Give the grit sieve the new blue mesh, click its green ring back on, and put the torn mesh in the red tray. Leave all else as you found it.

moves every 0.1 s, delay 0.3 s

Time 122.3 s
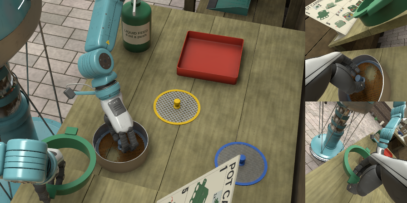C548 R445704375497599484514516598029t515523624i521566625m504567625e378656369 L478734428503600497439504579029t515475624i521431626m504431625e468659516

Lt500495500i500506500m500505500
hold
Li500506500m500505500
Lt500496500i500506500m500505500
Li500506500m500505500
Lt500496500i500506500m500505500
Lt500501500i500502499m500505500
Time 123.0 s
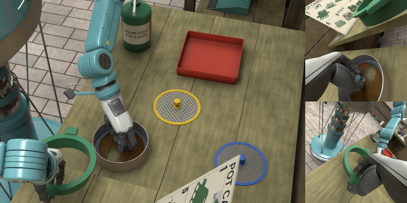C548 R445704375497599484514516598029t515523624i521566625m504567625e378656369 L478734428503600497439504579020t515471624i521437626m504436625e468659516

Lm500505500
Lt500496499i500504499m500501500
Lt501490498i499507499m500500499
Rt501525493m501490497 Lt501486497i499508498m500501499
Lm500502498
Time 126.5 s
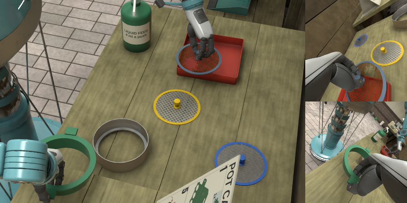C548 R445705375497599484514516598029t515523624i521566625m505567625e378656369 L534721502502600497444503583011t515468624i521443626m504442625e484628566

L513523517
L506528507
L502528502
L500523500
L500515500
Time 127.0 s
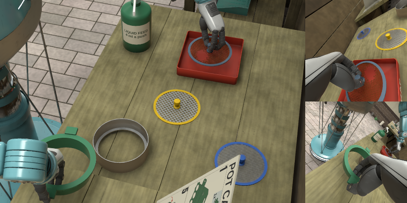C548 R445704375497599484514516598029t515523624i521566625m505567625e378656369 L543728516502600497445504584011t515468624i521443626m504442625e478644565

L500507500t503484495
hold
L500501500
hold
hold
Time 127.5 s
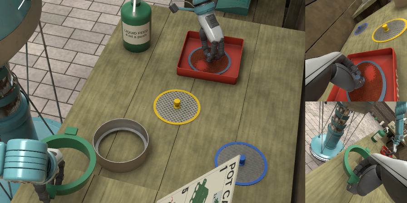C548 R445704375497599484514516598029t515523624i521566625m505567625e378656369 L544736516502600497446504584011t515468624i521443626m504442625e477649559

L500500500t502490497i500507498m500503499
L500499500t500498500i500502500m500501500
L500495500t500501500i500499500m500499500
L500491500t500501500i499499500m500498500e504490507
L500484500t500501499i500498499e506485512
L501478500t500502500i500497500m500497500e505482515
L502473498500499501500t500506500i500490499m500493500e505479515
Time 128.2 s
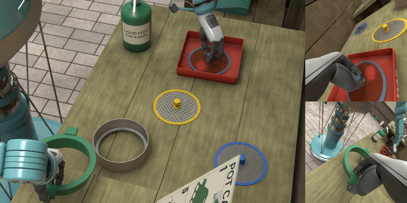C548 R445705375497599484514516598029t515523624i521566625m505567625e378656369 L544736516502600497446503584013t515470625i521442626m504442625e477649560

L504471495500496501500t500511500i500486500m500488500e507476511
L510473489499491500500t500515500i500483500m500484500e510475502
L515476483500487500500t500511500i500488500m500487500
L518479479500484500500t500505500
Ri500483495m499490496 L519479479500483500500
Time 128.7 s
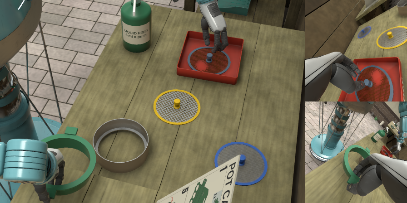C548 R445704375497599484514516598029t515523624i521566625m505567625e378656369 L545723515502600497442503581032t515478625i521430626m504431625e481636567

L520479479499482500500e513474472
L520479479500482500500e510480472
L520479479500482500500e507488474
L520480480500482500500e504495477
L520480481499483500500
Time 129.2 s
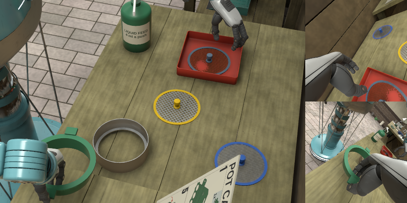C548 R445704375497599484514516598029t515523624i522566626m504567625e378656369 L554712505503600498423504564050t515486624i521421626m504421625e487624557

L517483482500484500500
L513486486500488500500
L509491490500492500500
L505496496500496500500
hold
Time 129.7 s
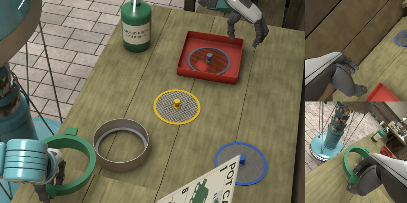C548 R445704375497599484514516598029t515523624i522566626m504567625e378656369 L564702495503600499407503537050t515486624i521421626m504421625e489621544

hold
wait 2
R500500501
R501500503 B500498500
R502500504 B500497499
R502500504 B501496499
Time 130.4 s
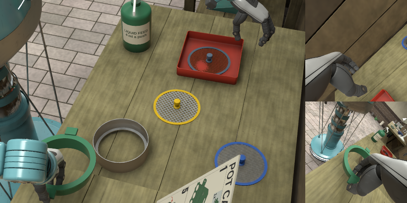C548 R445704375497599484514516598029t515523624i522566626m504567625e378656369 L566700492503600499405503530050t515486624i521421626m504421625e490621540

R502500506 L500500499 B501495499
R503500508 B501494499
R502500508501499500500 B501493499
R503500509 B502492499
R504500510 B502491498
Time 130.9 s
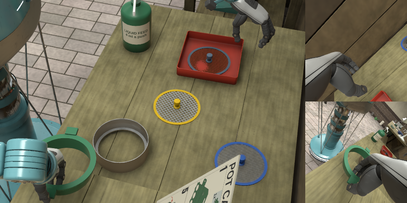C548 R445704375497599484514516598029t515523624i522566626m504567625e378656368 L566700490503600499405503531050t515486624i521421626m504421625e489621538

R504500511 L500500500 B502490498
R504500512 B502489498
R504500513 B502488498
R505500514500499500500 B502488498
R505500514 B502488498
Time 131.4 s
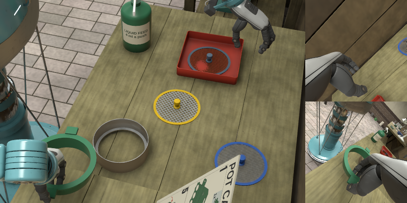C548 R445704375497599485514515598029t515523624i522566626m504567625e377657364 L565700484503600499405503531050t515486624i521421626m504421625e489621533

R505500515 B502487497
R506500516 B503486497
R506500517500499500500 B503485497
R506500517 B503485498
R506499518 B503485498
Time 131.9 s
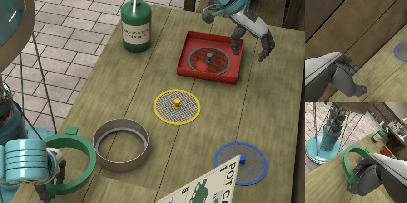C548 R445704375497599485514516598029t515523624i522566626m504567625e377659360 L563700476503600499405503532050t515486624i521421626m504421625e487621525

R506499518 B503484497
R506500518500499499500 B502484497
R506500518 B503484497
R506500519 B503483497
R507500519501499500500 B503483497
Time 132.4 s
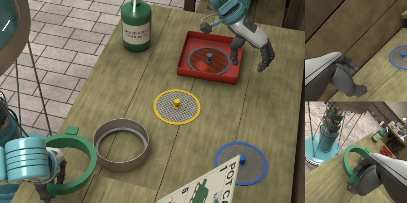C548 R446704375497599484514516598029t515523624i522566626m504567625e378662354 L561700466503600499406503533050t515486624i521421626m504421625e486621515

R507500519 B503484497
R507500519 B503484497
R506500519 B503484497
R506500518500499500500 B503484497
R506500518 B503484497
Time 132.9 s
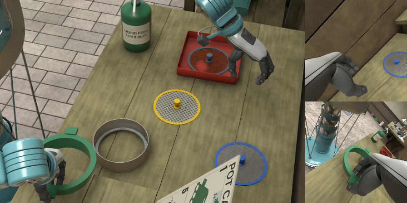C548 R446704375498599485514515598029t515523624i522566626m504567625e378664349 L559699454503600499406503534050t515486624i521421626m504421625e484621505

R506500518 B503484497
R506500518500499500500 B503485497
R506500517 B502485497
R505500516t501525493m501490496 B502486498
R505499515 B502487498
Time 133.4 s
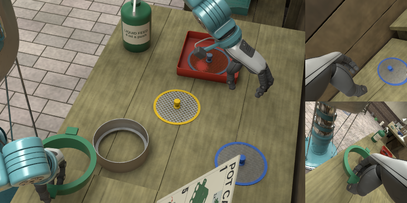C548 R446705375498599485514515598029t515523624i522566626m504567625e379666344 L556700443503600499406503535050t515486624i521421626m504421625e482621495

R505500515 B503487497
R505500515500499500500 B503487497
R505500513 B502488498
R504499512 B502489499
R504500512 B502490498
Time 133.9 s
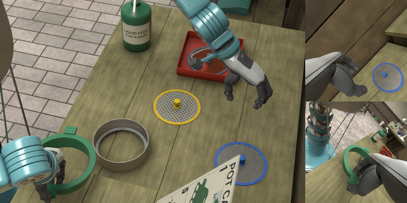C548 R446705375497599484514516598029t515523624i522565626m504567625e381667339 L554700433503600499407503536050t515486624i521421626m504421625e480621484

R504500511 B501491498
R503500509 B501492499
R502500509500499500500 B501493499
R503500508 B501494499
R502500506t503526492i498483494 B501495499
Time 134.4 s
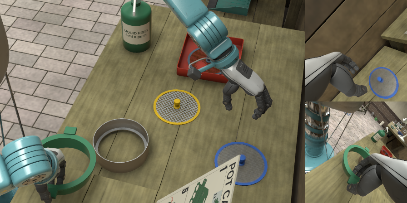C548 R446705375497599484514516598029t515523624i522565626m505567625e381668337 L552700426503600499407503537050t515486624i521421626m504421625e479621478

R501500505 B501495499
R501500504 B501496499
R501500502
R501500502 B500499500
hold
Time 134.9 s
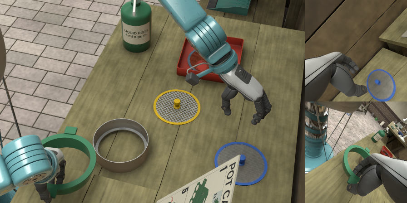C548 R446704375497599484514516598029t515523624i521566626m504567625e382668336 L551700422503600499407503537050t515486624i521421626m504421625e478621476

hold
hold
hold
hold
R500499500 L500499500
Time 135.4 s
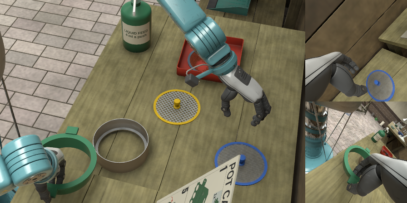C548 R446705375497599484514516598028t515523624i520566626m504567625e382668336 L551699422503600499407503537050t515486624i521421626m504421625e478621475

Re502504499 Le502499503
Re503507498 L500499500e504500505
Re504511496 Le505501507
Re505512496 Le505501509
R500499500e507515496 L500499500e506503510
Re508516495 L500498500e506503510
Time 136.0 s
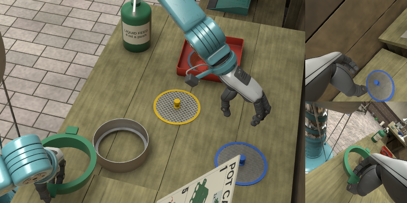C548 R445705375497599484514516598028t515523624i520566626m504567625e383669336 L551700422503600499407503537050t515486624i521421626m504421625e479621476

R500499500e509518495 Le506504510
Re510518495 Le506505510
Re511518496 Le506507509
Re511517496 Le505507509
R500500500e510516497 L500500500e504507508
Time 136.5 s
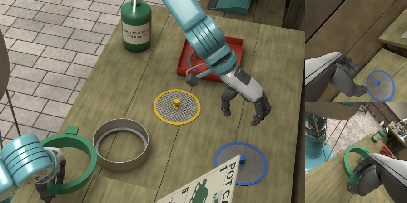C548 R446704375498599484514516598028t515523624i520566626m504567625e387679333 L551699422503600499407503537050t515486624i521421626m504421625e483623482

Re510514497 Le504507507
Re509512497 L500501500e503507505
R500501500e507510498 Le503506504
Re505507499
L500501500
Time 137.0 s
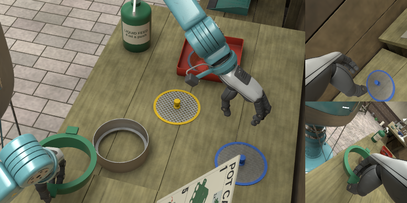C548 R445704375498599484514516598028t515523624i520566626m504567625e391686331 L551699422503600499407503537050t515486624i521421626m504421625e484626485

hold
hold
hold
hold
hold
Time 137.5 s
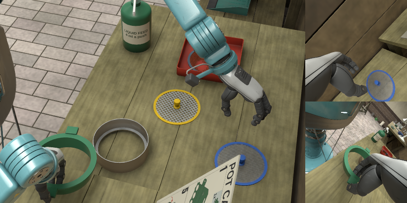C548 R445704375498599484514516598028t515523624i520566626m504567625e394689331 L551699422503600499407503537050t515486624i521421626m504421625e485628486

L502509498t500496500i500503500m500503500
L504519497t500497500i500502500m500501500
L507530495t501492499i500505499m500502499
L509537494t500499500i500501500m500501500
L509541494t500495500i500504500m500503500
L508540494t500501500i500501500m500501500e500527478
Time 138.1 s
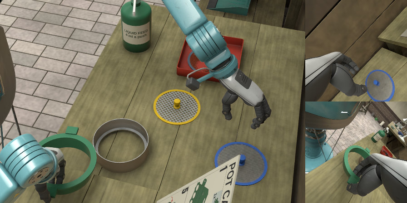C548 R445705375497599484514516598028t515523624i520566626m504567625e393689331 L552703421503600499407503537046t515483625i521423626m504422625e486630485

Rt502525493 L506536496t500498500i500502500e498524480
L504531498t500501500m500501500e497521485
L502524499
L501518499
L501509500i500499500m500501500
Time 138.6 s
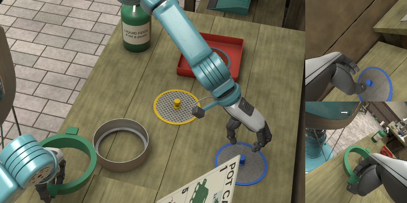C548 R446705375497599484514516598028t515523624i520566626m504567625e394689331 L556723418503600499407503537039t515480624i521426625m504424625e486644474

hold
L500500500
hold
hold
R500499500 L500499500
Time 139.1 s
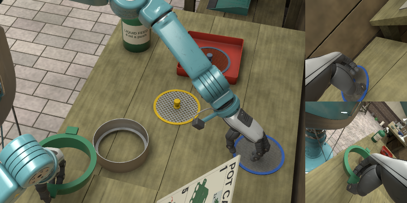C548 R445705375498599484514516598029t515523624i520566626m504567625e394689331 L557731418503600499407503537039t515480624i521426625m504426625e485649471

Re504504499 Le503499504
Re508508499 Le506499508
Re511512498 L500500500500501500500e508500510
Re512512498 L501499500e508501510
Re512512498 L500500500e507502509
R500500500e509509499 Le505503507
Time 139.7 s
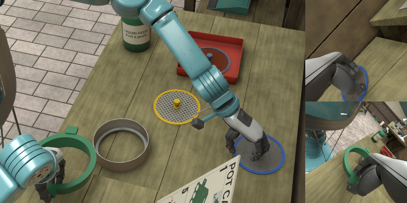C548 R446705375497599485514516598029t515523624i520566626m504567625e396692330 L557731418503600499407503538039t515480624i521426625m504426625e487649473

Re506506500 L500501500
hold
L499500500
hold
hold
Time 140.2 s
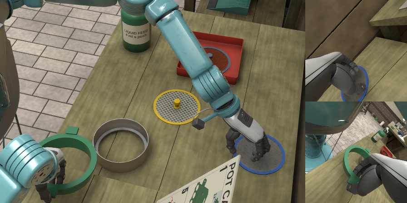C548 R446704375498599484514516598029t515523624i520566626m504567625e400696330 L557731418503600499408504538039t515480624i521426625m504426625e489651476

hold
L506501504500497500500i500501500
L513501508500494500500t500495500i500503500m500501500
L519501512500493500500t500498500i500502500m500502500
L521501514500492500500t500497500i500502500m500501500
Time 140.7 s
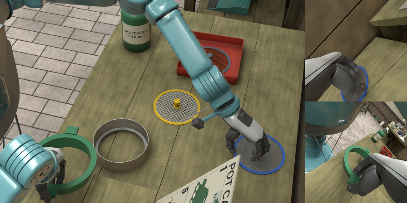C548 R445704375497599484514516598029t515523624i520566626m504567625e400697330 L558731419503600499407504537039t515480624i521426625m504426625e489651476

L521502513500492500500t500492498i500506499m500504499
L518505511500493500500t500499500i500501500m500501500
L513508508500495499500t500502500m500501500
L508511505500497499500
L505512502
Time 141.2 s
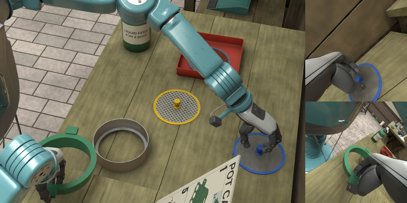C548 R445704375497599484514516598029t515523624i520566626m504567625e400697330 L567732424503600499403503525029t515474624i521431625m504429625e489655473

L502512501
L500508501
hold
hold
Lt500498500i500503500m500502500
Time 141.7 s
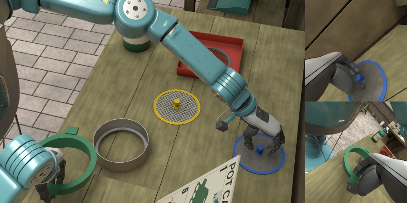C548 R446705375497599484514516598029t515523624i520566626m504567625e400697330 L570737427504600499402504521033t515477624i521429625m504429625e487661468

Lt500496500i500505500m500504500
Li500505500
Lt500496500i500505500m500504500
Rt501525493 Lt500497500i500505500m500504500
Lt500497500i500505500m500504500
Lt500497500i500505500m500504500
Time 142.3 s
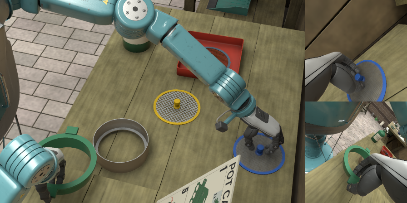C548 R446705375497599484514516598029t515523624i520566626m504567625e400697330 L570737426504600499402504521026t515474624i521434625m504432625e487662468

Lt500497500i500505500m500504500
Lt500497500i500505500m500504500
Lt500501500i500501499m500504500
Li500500499m500504500
Lm500504500
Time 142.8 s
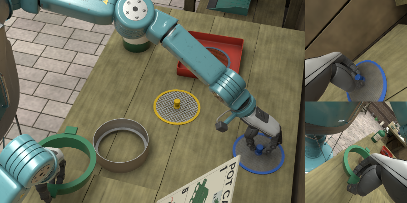C548 R446705375497599484514516598029t514523624i520566626m504567625e400697330 L570737426504600499402504521015t516470624i521441626m504439625e487662468

Lm500504500
Li500499500m500502500
Lt500494499i500502500m500500499
Lt500490498i500504499m500501499
L500499500t500492498i500503499m500501499
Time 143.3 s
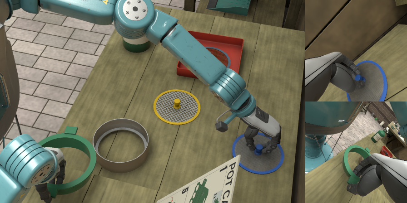C548 R445705375497599484514516598029t514523624i520565626m504567625e400697330 L570737426504600499402504521015t515472624i521441625m504444625e487662468

L500495499i500504499m500503499
L500490499t500493498i500505498
L500484500t500491498i499506498m500504498
L501478501
L500473500t501491498e504478508
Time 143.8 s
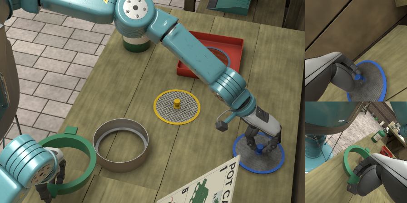C548 R446705375497599485514516598029t514523624i520565626m504567625e400697330 L570736426504600499402504521012t515469624i521441625m504443625e488661468

L498470499500500501500
L488472499501503501500
L475478497500507500500
L460486495500511500500
L449492494500514501500t501490497i500506498m501504499
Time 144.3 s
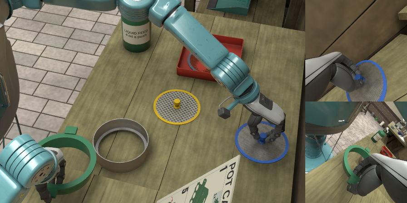C548 R446705375497599485514516598029t514523624i520565626m504567625e400696330 L569723426503600499402503522012t515469624i521442625m504443625e489652472

L444494493500516501500t501488497i500507498e494491538
L443495493500516501500t501487496i500508497m501505498e493495534
L443496494500517501500e492495529
L443497495500518501500e492496525
L444499498500519501500e492498523
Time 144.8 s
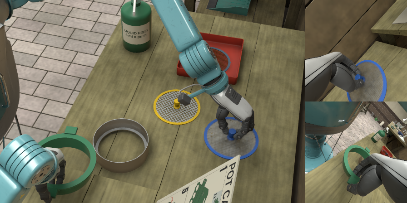C548 R445705375497599485514516598029t514523624i520565626m504567625e400697330 L546717423504600499410504543011t515469624i521442625m504443625e488641490

L445502500500519501500e491500524
L449504502500520501500e491501522
L451506504500520501500e492501517
L455507506500520501500e491505519
L458507507500520500500e490510520
